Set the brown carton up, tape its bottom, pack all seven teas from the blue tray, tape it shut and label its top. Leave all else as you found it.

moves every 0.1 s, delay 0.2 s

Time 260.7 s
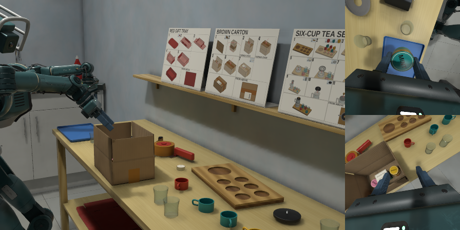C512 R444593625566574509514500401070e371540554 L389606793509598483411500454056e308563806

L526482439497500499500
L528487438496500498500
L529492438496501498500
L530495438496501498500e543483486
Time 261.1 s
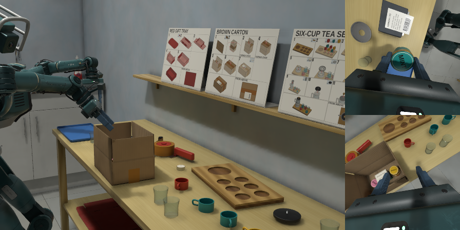C512 R444593625566574509514500401070e370540554 L400597767511597479411500455056e322557805

L530498438496500498500e545483481
L530498438497500497500e546486477
L530498438497500498500e546489473
L531497438496500498500e545491469
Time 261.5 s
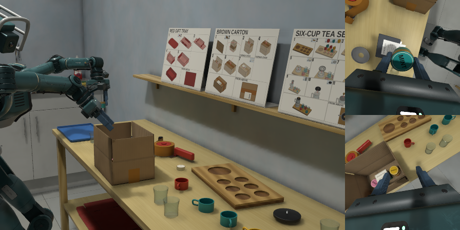C512 R444593625566574509514500401070e371540554 L412595739513596473411500455056e341549799

L531498437496500497500e545494464
L531498437496500497500e541494461
L531498437496501497500e539495457
L531498437496501498500e537499453
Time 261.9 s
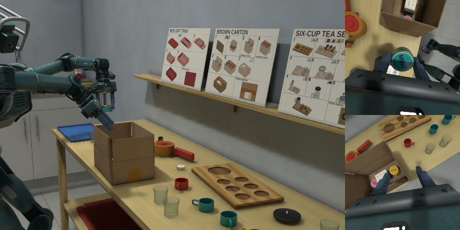C512 R444593625566574509514500401070e370540554 L425594712515594469410500456056e361545785

L531498438496500498500e533500450
L531497437496500497500
L531497437497500497500
L532497438496500497500
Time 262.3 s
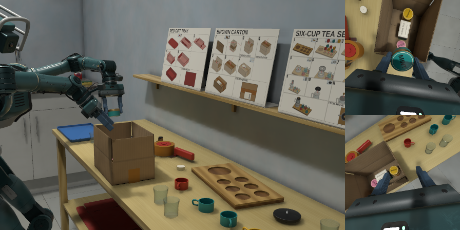C512 R444593625566575509514500401070e371540554 L439592681517591463410499457056e381544759

L532498438496500497500
L529498442497500497500
L518498464
L508499488499500498500
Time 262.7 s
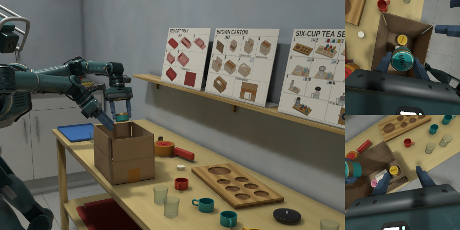C512 R444593625566575509514500401070e370540554 L450592658519589459410499457056e387547738

hold
hold
hold
hold
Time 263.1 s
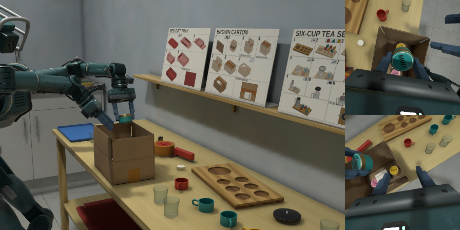C512 R444593625566574509514500401070e370540554 L453591652520588458410500457056e388549727

L501500501
L501500501
L501500501
hold
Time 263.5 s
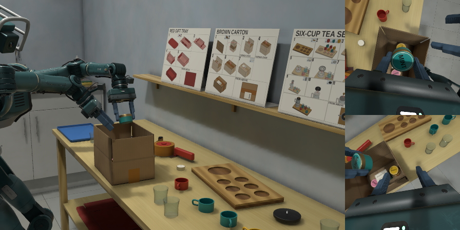C512 R444593625566574510514500401070e370540554 L454591652520588458410500457056e388549727

hold
hold
L490507519508500504500
L480513538517499508500
L477515546520499510500
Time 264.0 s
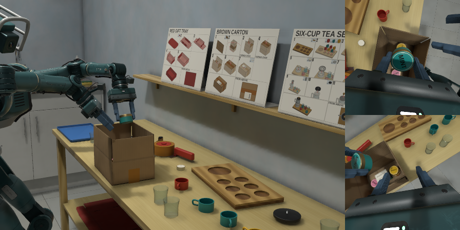C512 R444593625566574510514500401070e370540554 L453592653520589459410500457056e388549727

L477517544520499510500
L481523536516499508500
L486531526512499506500
L492542515507500504500
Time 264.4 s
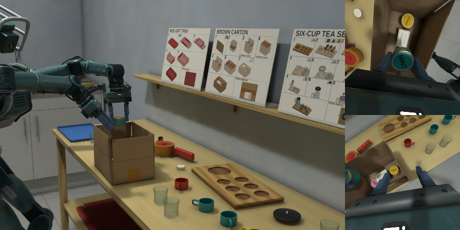C512 R444593625566574510514500401070e370540554 L444599671508599485410500456056e387545733

L498548505e504519499
L499552500
L499551499
L500546500
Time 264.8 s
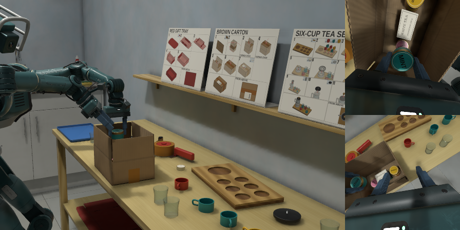C512 R444593625566575510514500401070e370540554 L441618676503600494410500456056e388551734

L500539500
L500529500
L500520500
L500510500
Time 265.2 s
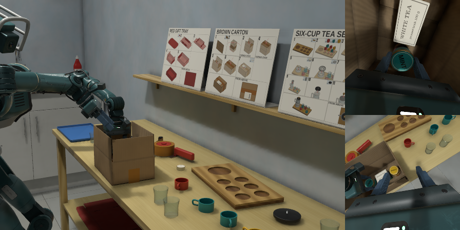C512 R444593625566574510514500401070e370540554 L441637676503600494410500455056e390561733

hold
hold
L500500500
hold
hold
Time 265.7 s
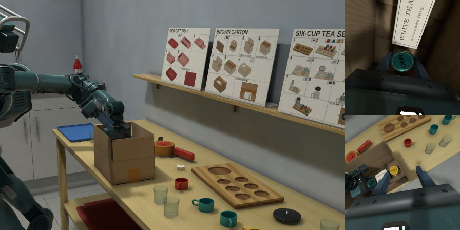C512 R444593625566574510514500401070e370540554 L441640676503600493411500455056e390564732

hold
L500500500500500500515
hold
hold
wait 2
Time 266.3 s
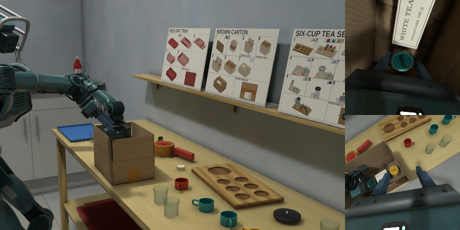C512 R444593625566575510514500401070e370540554 L441640676503600493410500455065e390564732

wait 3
L499500500
hold
hold
L500480500
L500459500
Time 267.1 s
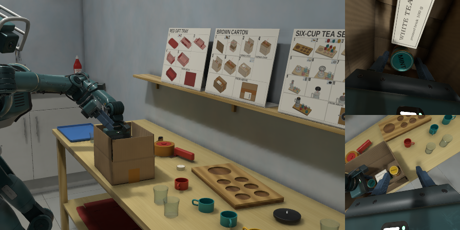C512 R444593625566574510514500401070e370540554 L441640676503600493410500455071e390564732

L500449500
L500451500
L500451499
R501500501 L501451500500499500500
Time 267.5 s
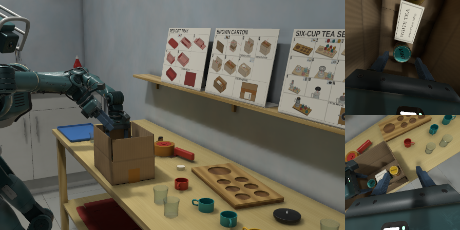C512 R444593625566574510514500401070e370540554 L441626676503600493411500455071e389557734

R503500505501500500500 L503456506500496499500
R507499512503499501497 L507464514499492498508
R517499528507498503500 L514477529498485495500
R526499544510498504500 L520488541497477493510
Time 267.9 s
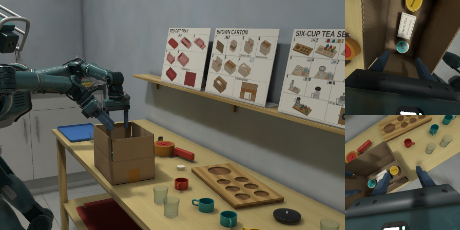C512 R444593625566574510514501401070e371540555 L441605677504600493412501453071e387547735

R530498552512498504500e532492535 L523495549496473492500
R531497552513497504497e530496535 L524497551496472491506
R530497551513497504500e528501535 L523496551496472491500
R530497551513497504500 L524495550496472491506
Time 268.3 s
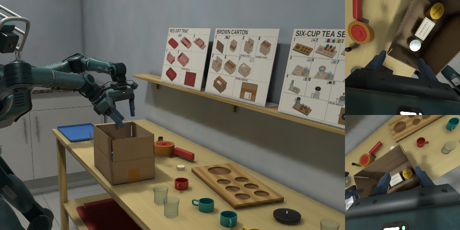C512 R454593642561576522516515402067e382537566 L449598693515598492430505429085e384542747

R531497552513497504500 L524496551496472491500
R531497552512497504497 L524496552497472491507e490496518
R531497551512497504496 L523496552497471491500
R531496552513497503500 L523495552497471490506
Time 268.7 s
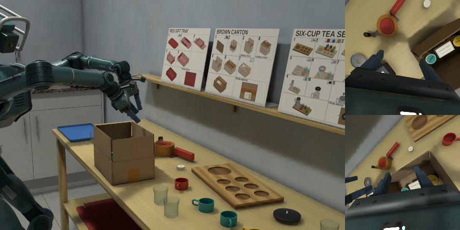C512 R467592664555574538519534408064e394539582 L459596715531595496466507406097e380541759

R531496551513497503500 L523496553496472491500
R529497547512497503500 L521496549496474491500
R518498530507499502500 L513498531498483494500
R506499510503500501500
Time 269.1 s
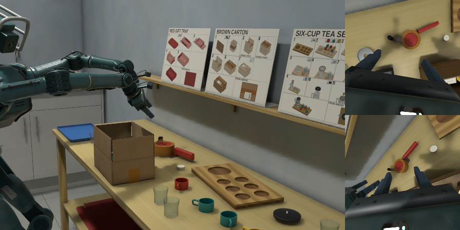C512 R479590687548569554520551417060e403548601 L469594738543590506509502400110e377541764

hold
hold
L500500500
hold
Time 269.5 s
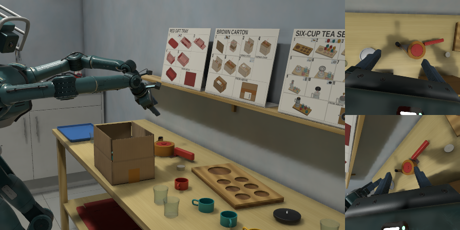C512 R484590695546566559519558421060e404553609 L473594745546588511524499403110e377542765

hold
B499497501
B498493503
B497489504
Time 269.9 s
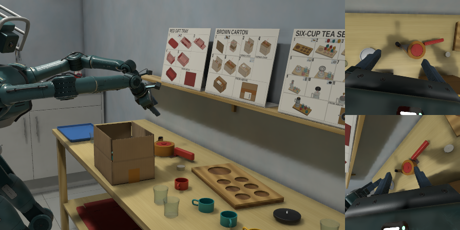C512 R484590695546566559519558421060e405553609 L473594745546588511524500403110e377542765

B496485505
B495482506
B495479508
R500500500 B494476509
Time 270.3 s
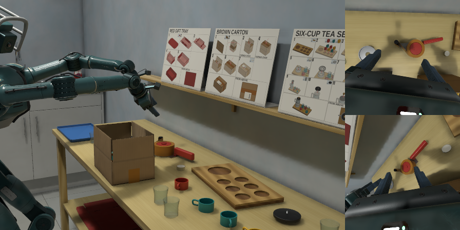C512 R483590692545566560520557421060e405553606 L471594742546588511525500403110e375542762

B493473509
B492470510
B492468511
B491466512
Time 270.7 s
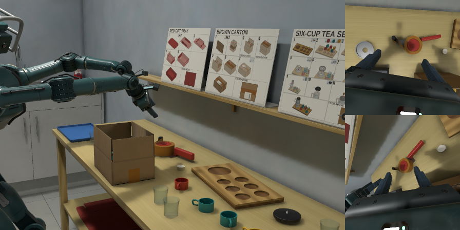C512 R481590685543566561522557421060e405553598 L468594735546588513528499404110e372542753

B491464513
B491463514
B490462514
B490461514
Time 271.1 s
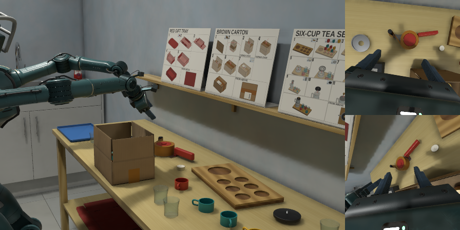C512 R479590676541566563525557422060e406553586 L463594726545588514531500405110e367542740

B490461514
B490461514
B490461514
B490462513
